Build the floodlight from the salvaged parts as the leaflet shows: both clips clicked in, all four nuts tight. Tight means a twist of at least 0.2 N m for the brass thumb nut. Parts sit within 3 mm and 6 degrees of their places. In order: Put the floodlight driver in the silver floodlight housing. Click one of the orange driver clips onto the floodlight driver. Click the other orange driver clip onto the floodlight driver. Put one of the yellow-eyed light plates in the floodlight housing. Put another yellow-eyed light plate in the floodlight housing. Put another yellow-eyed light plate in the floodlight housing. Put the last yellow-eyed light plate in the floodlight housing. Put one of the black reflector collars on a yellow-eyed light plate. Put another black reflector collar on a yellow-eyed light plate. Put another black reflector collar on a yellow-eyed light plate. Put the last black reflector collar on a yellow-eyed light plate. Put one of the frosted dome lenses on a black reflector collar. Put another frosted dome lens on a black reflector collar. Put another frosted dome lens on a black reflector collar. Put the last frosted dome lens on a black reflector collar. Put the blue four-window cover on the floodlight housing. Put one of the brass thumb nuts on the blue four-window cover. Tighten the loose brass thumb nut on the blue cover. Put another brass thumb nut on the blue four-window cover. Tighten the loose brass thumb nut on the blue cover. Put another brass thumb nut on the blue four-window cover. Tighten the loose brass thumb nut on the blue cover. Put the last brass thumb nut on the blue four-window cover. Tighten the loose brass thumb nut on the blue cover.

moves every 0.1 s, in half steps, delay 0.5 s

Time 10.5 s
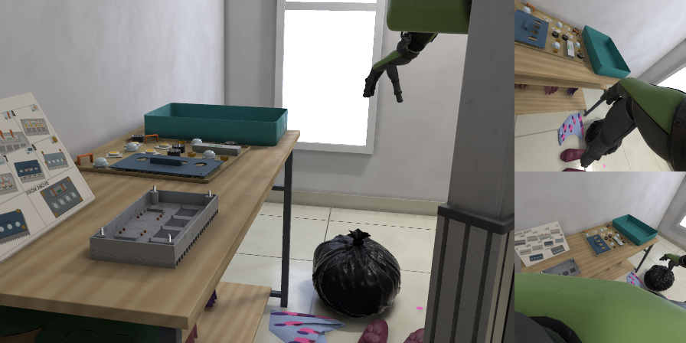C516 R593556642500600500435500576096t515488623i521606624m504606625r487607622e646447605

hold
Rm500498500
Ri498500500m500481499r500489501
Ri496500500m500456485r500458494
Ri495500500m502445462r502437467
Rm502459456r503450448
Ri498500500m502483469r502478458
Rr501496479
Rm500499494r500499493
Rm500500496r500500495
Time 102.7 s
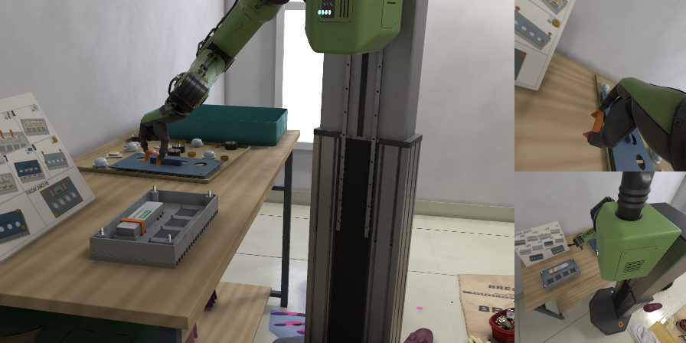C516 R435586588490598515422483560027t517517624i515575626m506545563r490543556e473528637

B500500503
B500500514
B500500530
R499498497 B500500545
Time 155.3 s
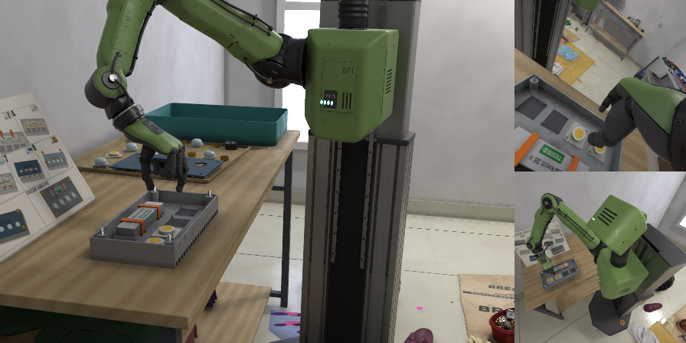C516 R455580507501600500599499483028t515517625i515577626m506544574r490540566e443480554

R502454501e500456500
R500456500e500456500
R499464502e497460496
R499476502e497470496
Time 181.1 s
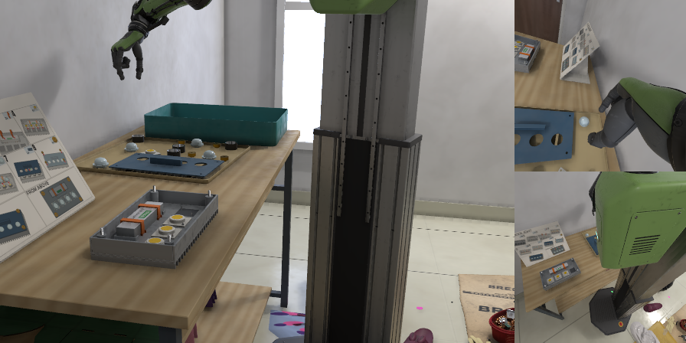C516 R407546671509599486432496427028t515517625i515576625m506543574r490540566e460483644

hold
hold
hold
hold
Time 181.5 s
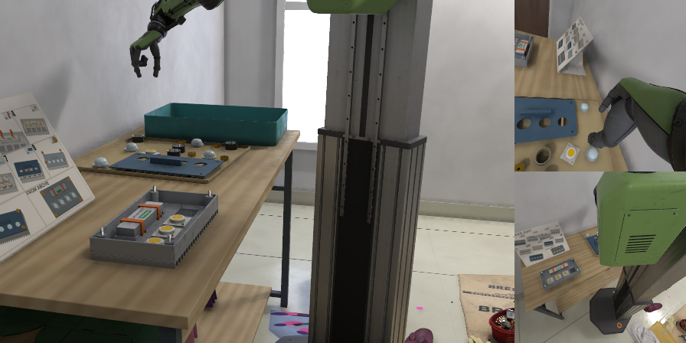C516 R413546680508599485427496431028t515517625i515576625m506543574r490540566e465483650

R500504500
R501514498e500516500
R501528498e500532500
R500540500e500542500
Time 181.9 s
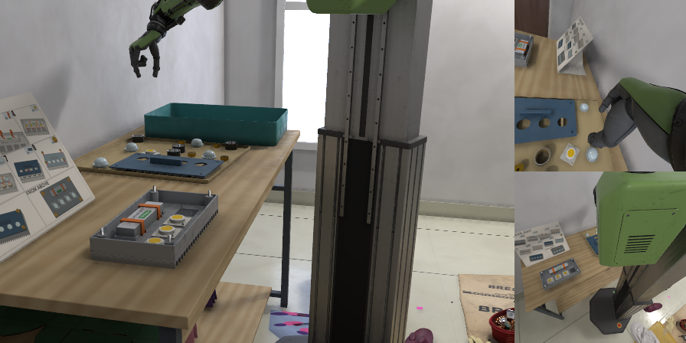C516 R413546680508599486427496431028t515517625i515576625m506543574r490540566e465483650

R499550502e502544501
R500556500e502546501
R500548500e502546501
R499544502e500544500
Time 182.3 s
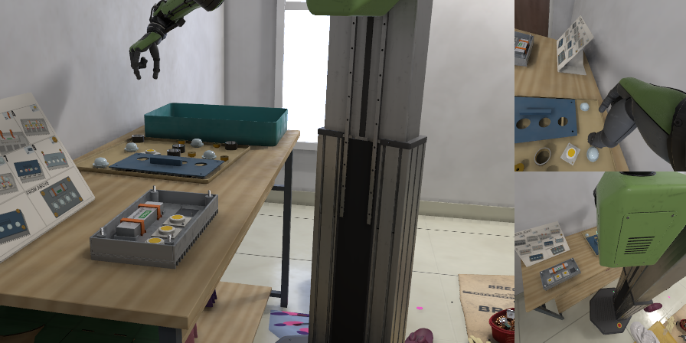C516 R413550680508599486428496431028t515517625i515576625m506543574r490540566e465486650

R499546502e500544500
R500544500e500544500
R500544500e500544500
R500546500e500544500
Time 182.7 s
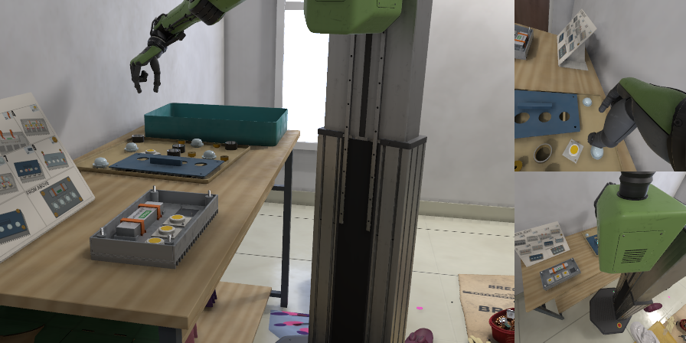C516 R413561680508599486427496431028t515517625i515576625m506543574r490540566e465496650

R500546500e500544500
R499544502e500544500
R499540502e498544499
R500530500e497540498
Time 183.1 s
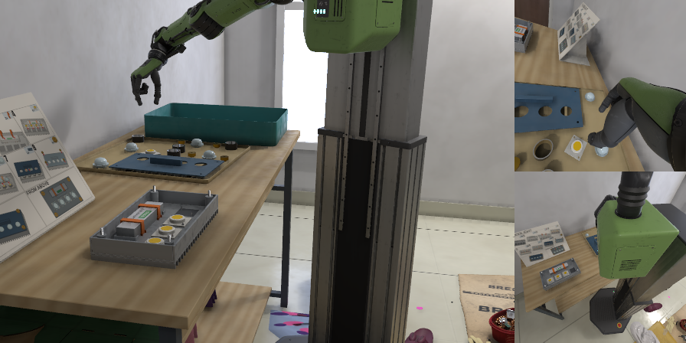C516 R413571680508599486427496431028t515517625i515576625m506543574r490540566e465506650

R500516500e498524499
hold
hold
hold
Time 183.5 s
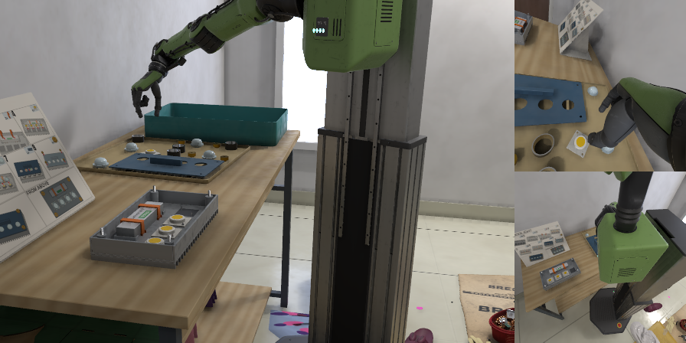C516 R413580680508599486427496431028t515517625i515576625m506543574r490540566e465516650

hold
hold
R502518501502502501500t500498500i500503500
R504536500503504502500
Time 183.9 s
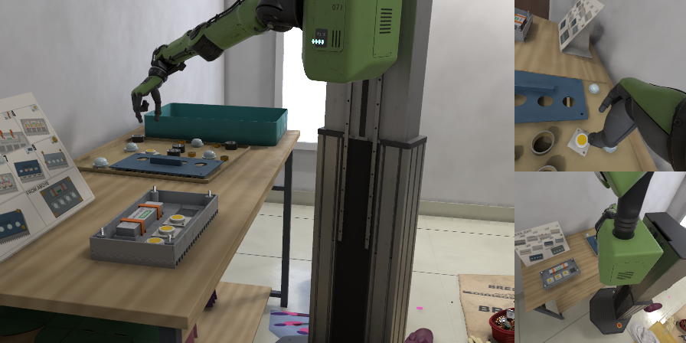C516 R413582680508599486428496431028t515517625i515576625m506543574r490540566e464519650

R504544500505504503500t500498500
R502544501505504503500
R500544500505504503500
R501542498505504503500
R501534498506504501500
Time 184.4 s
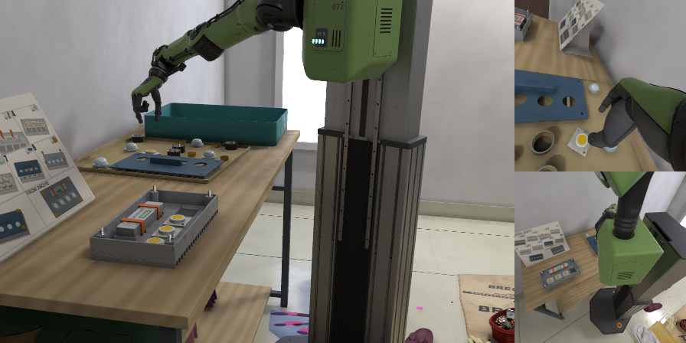C516 R413585680507599486427496432029t515516625i515577625m506543574r490540566e466520651

R500526500504504500500
R500514500
hold
R500500500502500501500
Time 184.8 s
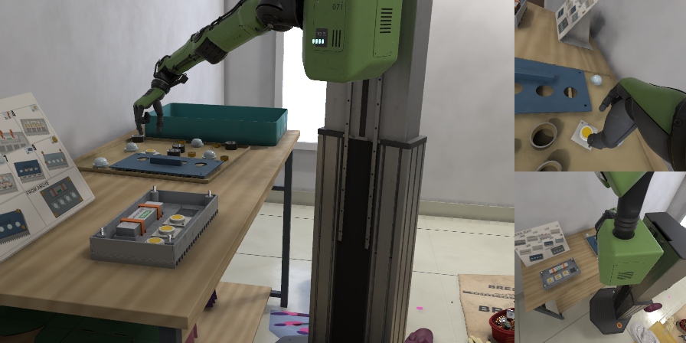C516 R413594680505599490425497434031t515515625i515579625m506543574r490540566e468522651

hold
R500502500
R500514500503502502500
R500530500507502504500
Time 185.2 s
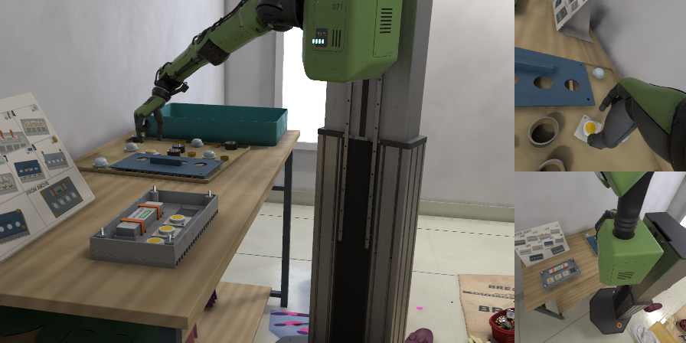C516 R413599680505600492424498436031t515515625i515579625m506543574r490540566e469523652

R499534497507502504500
R501530498507502504500
R501524498
R501518498505500503500
R501512498503500502500
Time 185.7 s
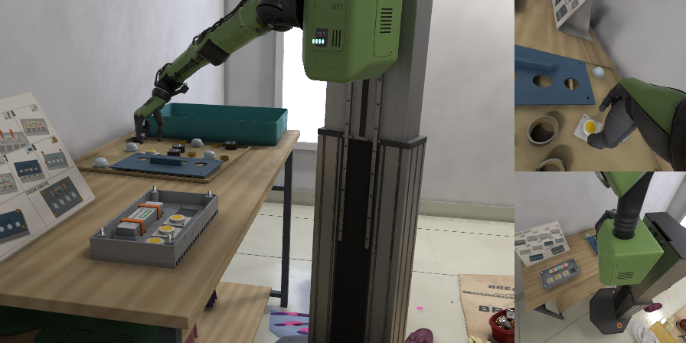C516 R413601680503600494423499436031t515515625i515579625m506543574r490540566e470523652

R500508500
R500504500
hold
hold
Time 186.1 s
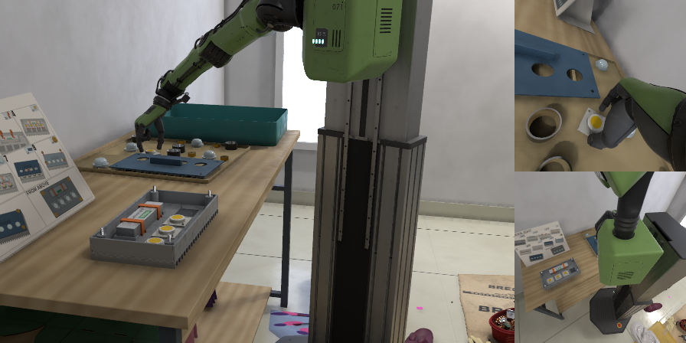C516 R413607680501600498423500437031t515515625i515579625m506543574r490540566e471525652

R500502500500500500500t500506500i500495500
hold
hold
Rt500501500i500499500
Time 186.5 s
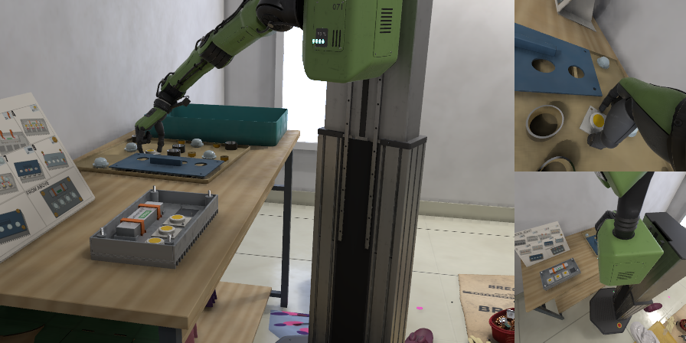C516 R413609680500600500422500437031t515515625i515579625m506543574r490540566e471525652

Rt500505499i500495499m500500499r500500499
Rt500508499i500492499m500500497r500500497
hold
R500500500m500500497r500500497
R500498500t501508499i501493499m500500497r500500497
R500498500t501508499i501493499m500500497
R500496500498500499500t501507499i501493499m500500497r500501497
R500492500t500508499i501492499m500500497
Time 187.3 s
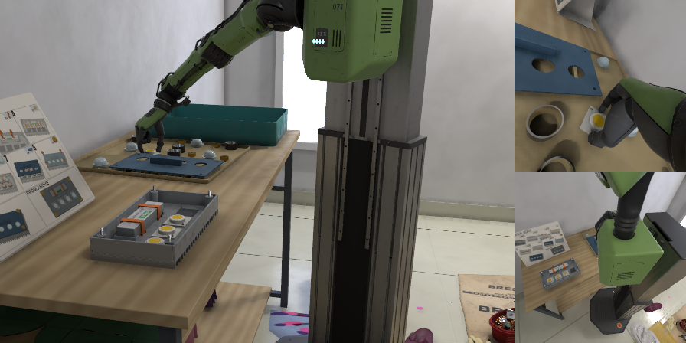C516 R413609680500600500422500437025t515519624i515575625m506543572r490540564e471525652

R500492500t500509498i501491498m500500497r500501497
R501496498500498500500m500500497
Ri501491498r500501498
R500498500500500500500m500501498r500501498
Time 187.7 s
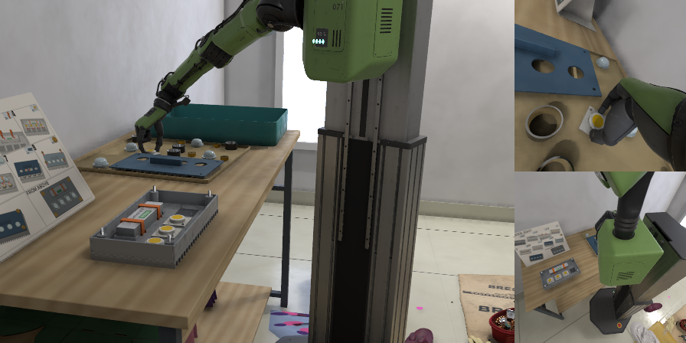C516 R413608680501600499422500437019t515523624i515571625m506543569r490540561e471525652

hold
R500496500
R501490498e500490500
R501478498e502476501
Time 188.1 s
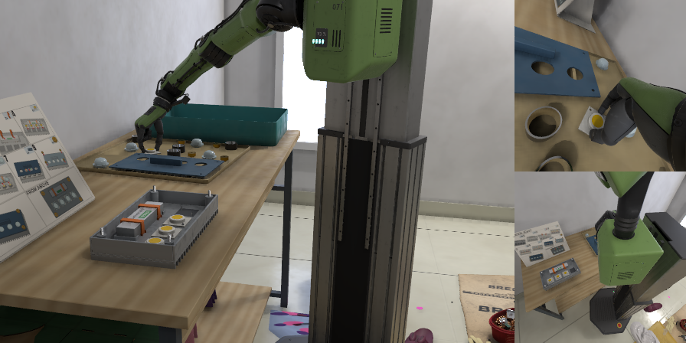C516 R413607680501600499423500436019t515523624i515571625m506544565r490542558e471524652

R503466499e502464501
R503456499e500458500
R501446498e498454499
R501442498e496452500
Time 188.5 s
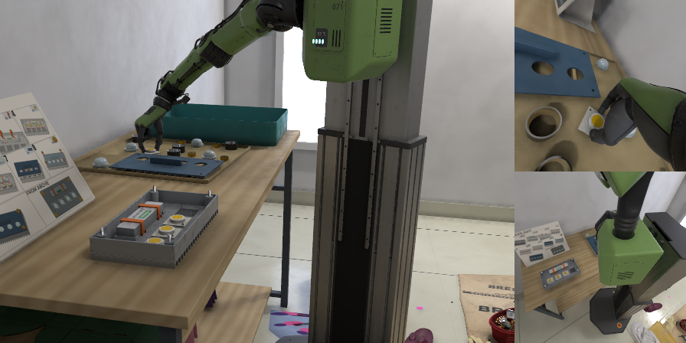C516 R413607680501600498423500436019t515523624i515571625m506545564r490543556e471524652

R501448498e498454499
R503452499e500456500
R504454497e500456500
R502452497e500456500
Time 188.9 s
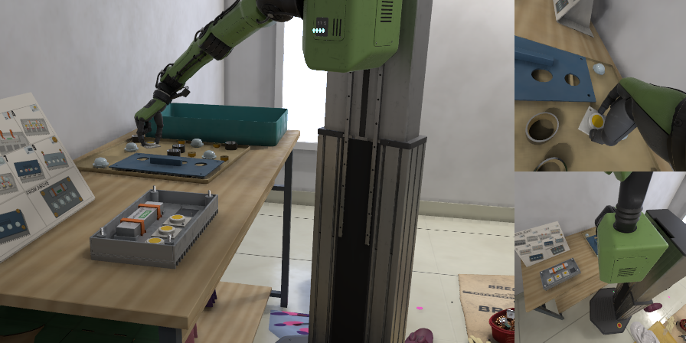C516 R413599680501600498423500436019t515523624i515571625m506545564r490543556e471515652

R501452498e500456500
R501454498e500456500
R503454499e500456500
R504454497e500456500
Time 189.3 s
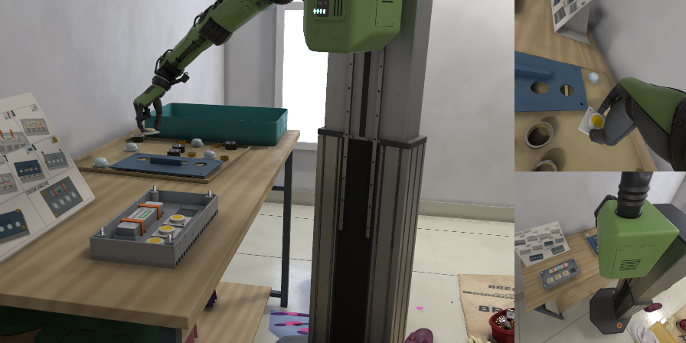C516 R413588680501600498423500436019t515523624i515571625m506545564r490543556e470505652

R502452497e500454500
R501452498e500456500
R501452498e500456500
R501458498e500456500
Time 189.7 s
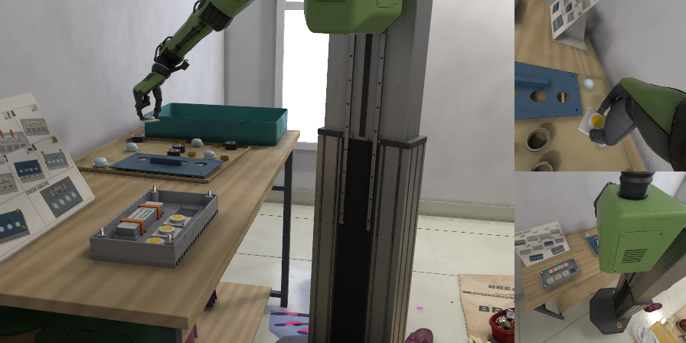C516 R413578680501600498423500436019t515523624i515571625m506545564r490543556e470495652

R502468497e502460501
R502478497e502474501
R500490500
hold
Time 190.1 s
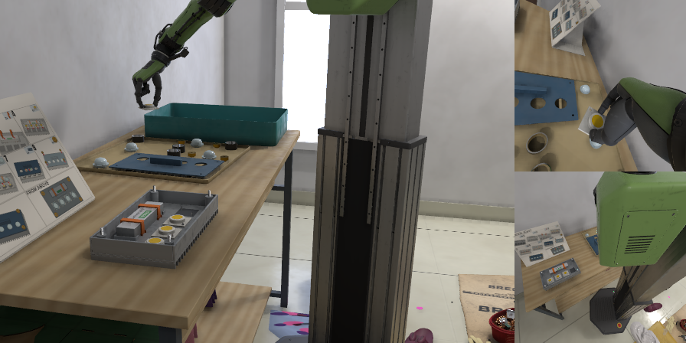C516 R413568680501600498423500436019t515523624i515571625m506545564r490543556e470485652

hold
hold
hold
R505510487498498499500
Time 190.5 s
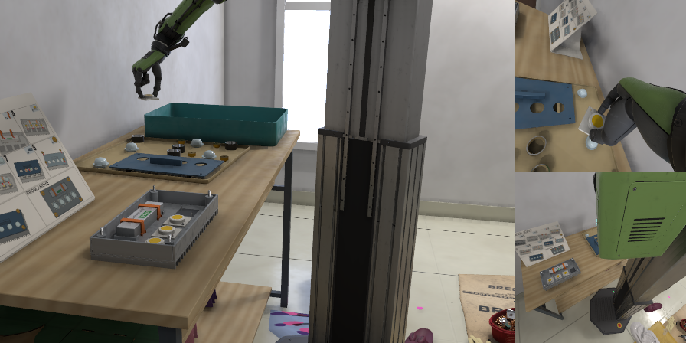C516 R413562680501600499423500436019t515523624i515571625m506545564r490543556e471479652

R507526472499496497500
R511540460500492496500
R515546449500490496500
R519552437500490496500
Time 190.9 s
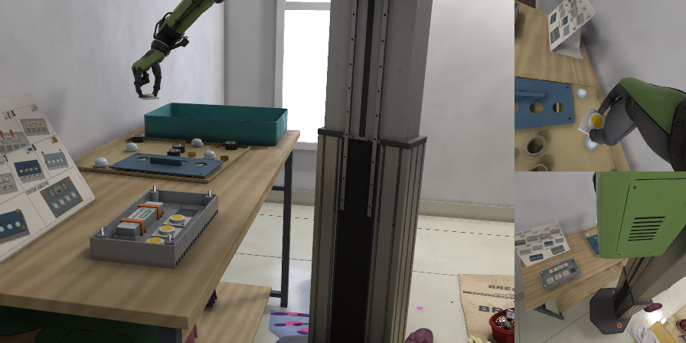C516 R413562680501600499423500436019t515523624i515571625m506545564r490543556e471479652

R524556428500492496500
R528554424500492496500
R532550422499492497500
R536544419499492497500
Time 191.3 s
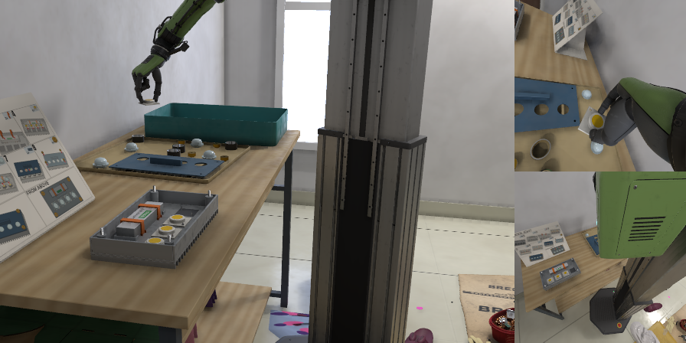C516 R415568673503600498426501433019t515523624i515571625m506545564r490543556e472478653

R538540418502494497500
R541534418502494497500
R544530417501496498500
R547526416501496498500
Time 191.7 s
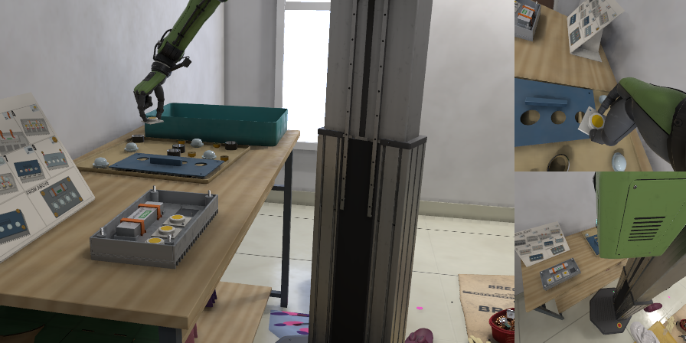C516 R421580658506600499430504429019t515523624i515571625m506545564r490543556e474478655

R548520417
R550512418
R554506418502500501500
R555502421
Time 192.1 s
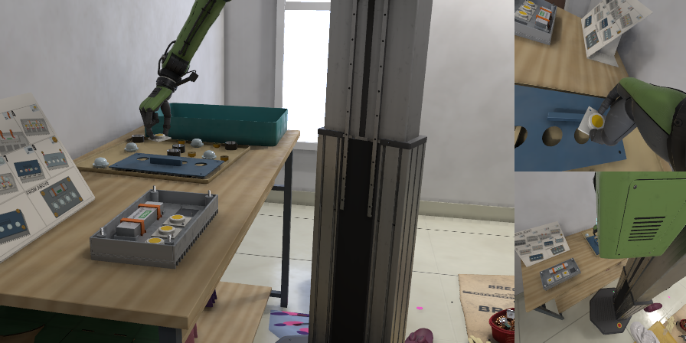C516 R429589640508600500433506426019t515523624i515571625m506545564r490543556e477478656

R552498426500502500500
R548496435500502500500
R543494444500502500500
R535494453500502500500
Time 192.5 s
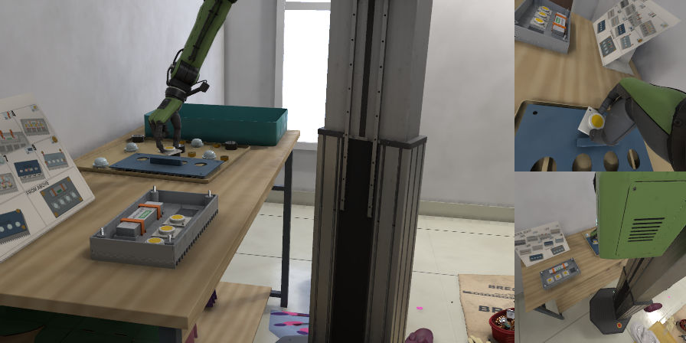C516 R440593623509600501434507425019t515523624i515571625m506545564r490543556e481480658

R529494459500502500500
R525494468
R520494477501502498500
R511496488
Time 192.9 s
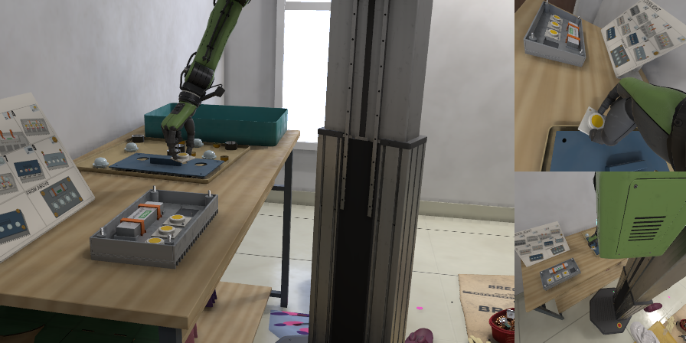C516 R451593608508600502433507426019t515523624i515571625m506545564r490543556e487483659

hold
hold
hold
B500500507
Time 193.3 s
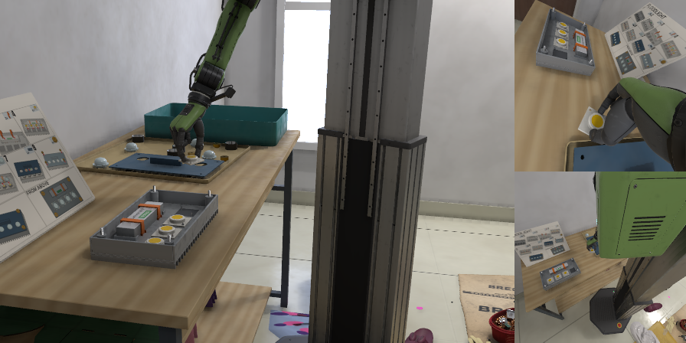C516 R457591600507600502432507427019t515523624i515571625m506545564r490543556e492486659

B500500519
R499500497 B500500534
R497500496500500500500 B500500546
B500500557
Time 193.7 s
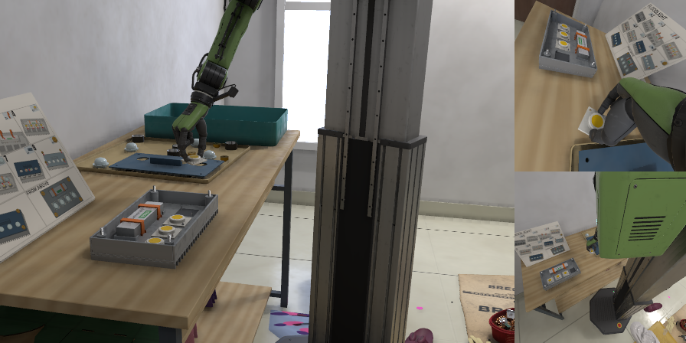C516 R458591599507600503432507427019t515523624i515571625m506545564r490543556e492486659

B500500565
R501498498 B500500571
B500500575
B500500576
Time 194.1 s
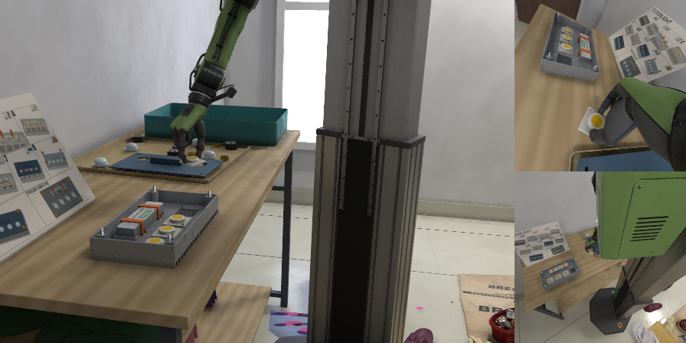C516 R457591592507600503437507423019t515523624i515571625m506545564r490543556e485486652

B500500573
B500500568
R502500501 B500500561
B500500552
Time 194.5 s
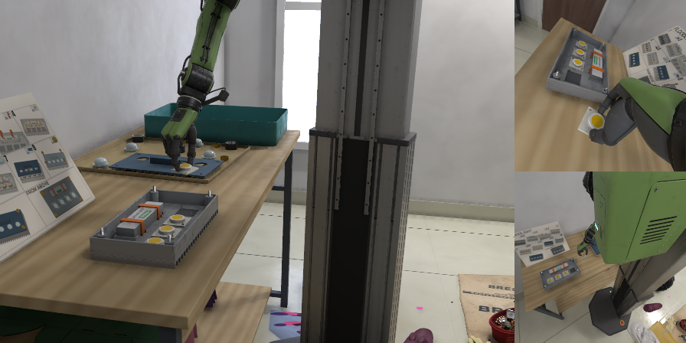C516 R455591571506600504453507412019t515523624i515571625m506545564r490543556e470486635

B500500540
B500500527
B500500513
R499500502
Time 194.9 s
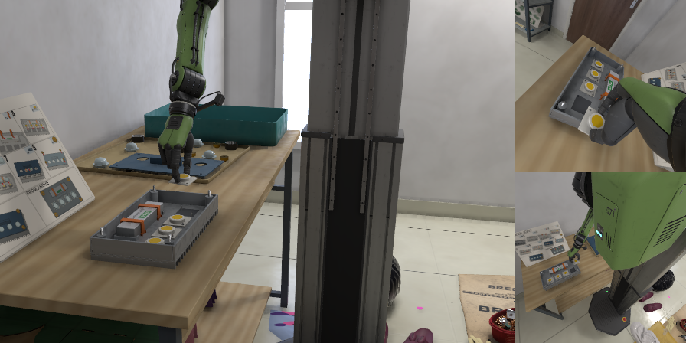C516 R458591549505600506473507404019t515523624i515571625m506545564r490543556e459486616

hold
hold
hold
R497518501496502500500
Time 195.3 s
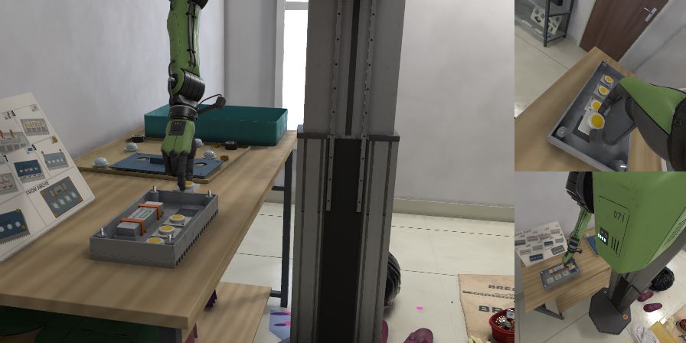C516 R461591538505600506484507402019t515524624i515571625m506545564r490543556e456486607

R496538503489504499500
R499546506488504498500
R500542504489504499500
R502534501493504501500
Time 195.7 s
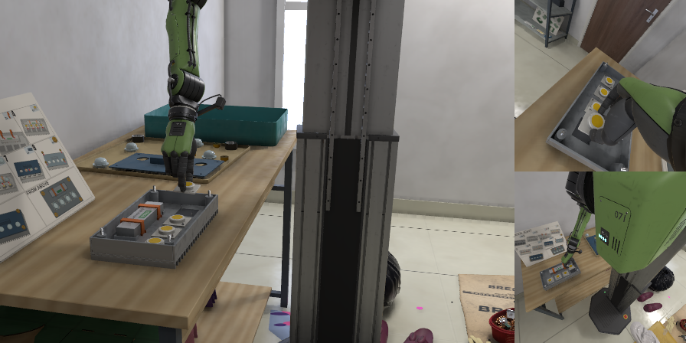C516 R461591539505600506484507402019t515523624i515571625m506545564r490543556e456486607

R501526498496502503500
R501520498498500503500
R503516499
R502510501499500502500
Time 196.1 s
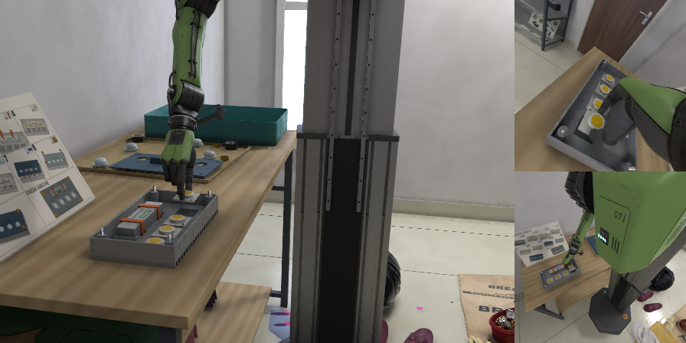C516 R461599539506600499481500402019t515523624i515571625m506545564r490543556e464495609

R500506500
hold
hold
Rm500501499
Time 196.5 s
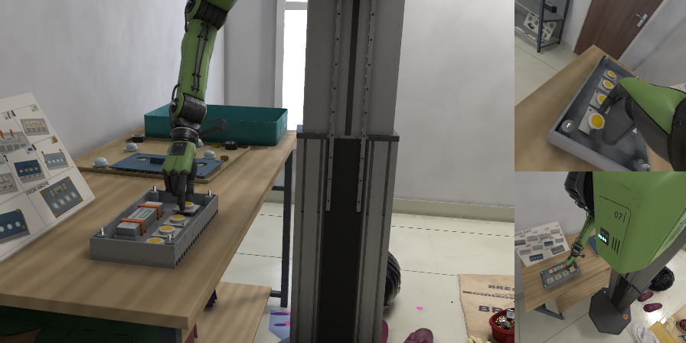C516 R461604539504600496480497402019t515523624i515571625m506545564r490543556e469499609

Rt500505499i500494499m500500502r500500502
Rt500499500i500501500m500499507r500499505
Rt500494500i500505500m500500508r500499505
Rt500493500m500500506r500497507
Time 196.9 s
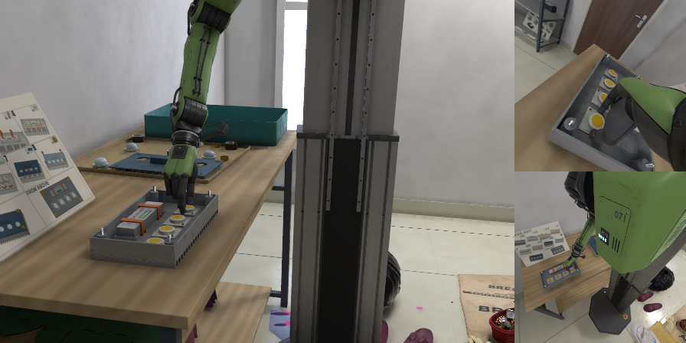C516 R461605539504600496480496402019t515523624i516571625m506545563r490543556e470500609

Rt500493500m500500505r500499505
R500498500r500499504
R500482500501498498500t500500501
R498464499505498496500r500500501
R490452492506500494500t500501500
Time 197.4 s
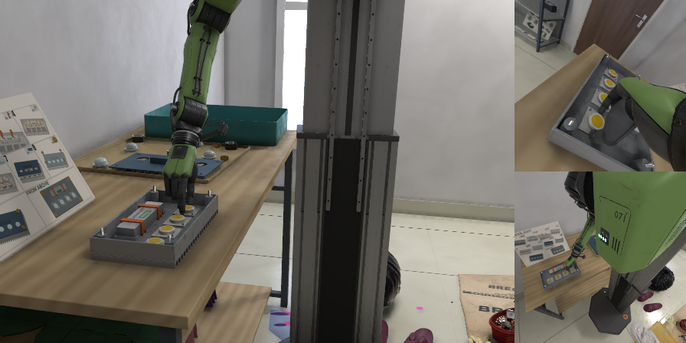C516 R461605539504600496480496402025t515519624i515575625m506544571r490541562e470500609

R477450487508502493500
R454454477510510494500
R433464468509520496500
R422478471507528499500
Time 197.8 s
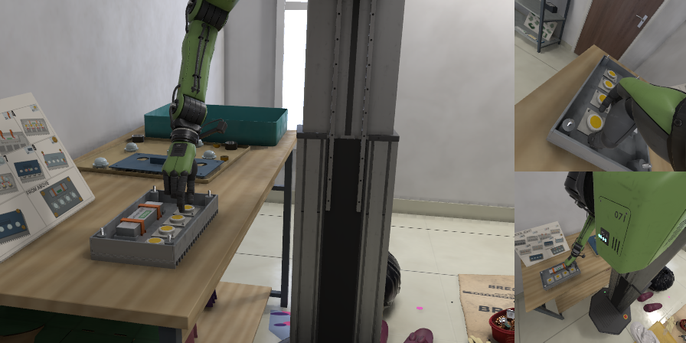C516 R461601539505600497481498402028t515517625i515576625m506544574r490540566e466496609

R421492481507534504500
R422498489504538505500
R423500494503540506500
R424498497503538506500
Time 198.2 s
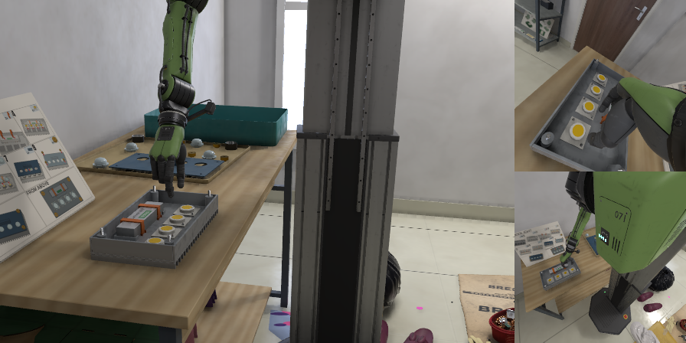C516 R452592535509600502473505404028t515517624i515576625m506544574r490540566e452486603

R429496497501536507500
R437494497499532506500
R447494500499528506500
R455494503499524506500
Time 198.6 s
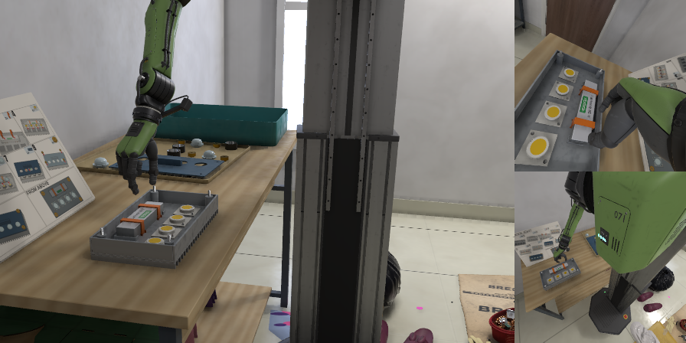C516 R435590532508600504448508415028t515517624i515576625m506544574r490540566e447483597

R462494502499520506500
R470494501500516504500
R478496499498512503500
R489498499
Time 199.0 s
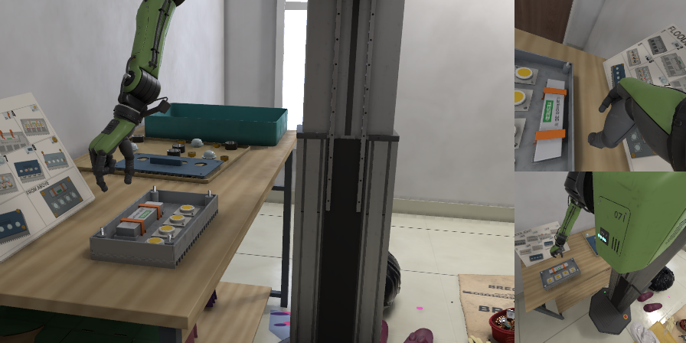C516 R421589532505600503429505430028t515517624i515576625m506544574r490540566e445483593

R498500499500502500500
R500500500
hold
hold
